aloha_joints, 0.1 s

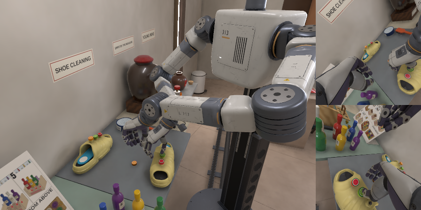R joints 32 32 -80 109 1 -82 89, 425 -82 902, -2 2 -100, 99 -17 -2, 36, tips 12 21 123, 21 72 126, 4 72 125, -13 73 122, -27 75 110. L joints 75 26 -96 92 76 -41 -1, 527 -28 1042, 0 0 -100, -36 93 0, 8, tips 15 -35 125, 21 -59 126, 4 -58 125, -13 -59 122, -27 -61 109. Torso joints 894. Base. Camera 766 564 1522, -43 -78 -45, -88 48 -1
[1.303, 0.453, -1.684, 1.601, 1.328, -0.707, -0.020, 0.09, 0.015, -0.035, 0.125, 0.021, -0.059, 0.126, 0.004, -0.058, 0.125, -0.013, -0.059, 0.122, -0.027, -0.061, 0.109, 0.562, 0.553, -1.393, 1.899, 0.025, -1.427, 1.562, 0.38, 0.012, 0.021, 0.123, 0.021, 0.072, 0.126, 0.004, 0.072, 0.125, -0.013, 0.073, 0.122, -0.027, 0.075, 0.110, 0.894, 0.000, 0.000, 0.000]

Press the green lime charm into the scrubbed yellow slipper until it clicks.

[1.304, 0.448, -1.680, 1.584, 1.348, -0.710, -0.039, 0.09, 0.015, -0.035, 0.124, 0.021, -0.059, 0.126, 0.004, -0.059, 0.126, -0.013, -0.059, 0.122, -0.027, -0.061, 0.109, 0.543, 0.544, -1.413, 1.852, -0.021, -1.402, 1.583, 0.37, 0.018, 0.022, 0.126, 0.021, 0.072, 0.126, 0.004, 0.072, 0.126, -0.013, 0.073, 0.122, -0.027, 0.074, 0.110, 0.893, 0.000, 0.000, 0.000]
